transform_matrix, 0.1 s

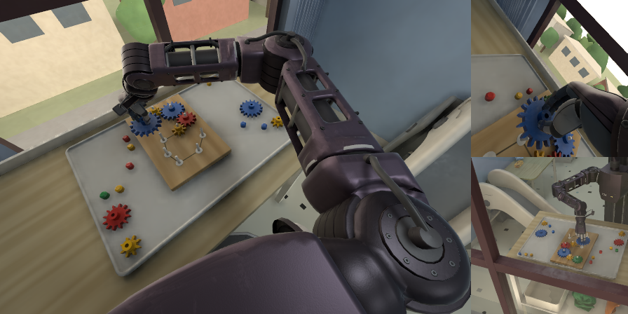R 537 67 125, 0 0 -100, 82 58 0, 15, tips 13 23 104, 20 50 105, 5 50 105, -8 36 47, -18 35 43. Base. Camera 113 -29 493, 47 -21 -86, -41 -91 0
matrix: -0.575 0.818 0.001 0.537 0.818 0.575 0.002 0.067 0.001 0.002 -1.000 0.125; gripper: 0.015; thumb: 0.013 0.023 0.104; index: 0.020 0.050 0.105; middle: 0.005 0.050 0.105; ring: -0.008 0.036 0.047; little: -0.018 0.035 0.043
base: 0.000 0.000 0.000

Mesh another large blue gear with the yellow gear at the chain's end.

matrix: -0.571 0.821 0.000 0.531 0.821 0.571 0.002 0.056 0.002 0.002 -1.000 0.123; gripper: 0.000; thumb: 0.014 0.033 0.102; index: 0.019 0.045 0.103; middle: 0.005 0.045 0.102
